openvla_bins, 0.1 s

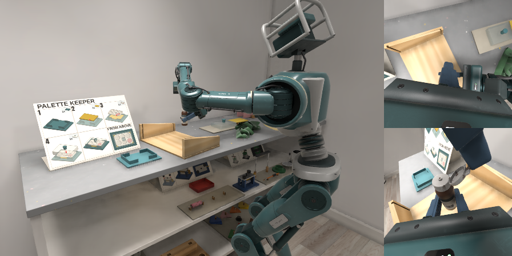R -45 -48 1296, -86 50 -9, -26 -28 93, 30. L -48 -142 1315, -6 69 72, 99 -3 10, 0. Base. Camera 447, 0 -96 -27

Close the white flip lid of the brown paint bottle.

128 128 128 128 128 128 57 129 130 122 128 128 128 8 128 128 128
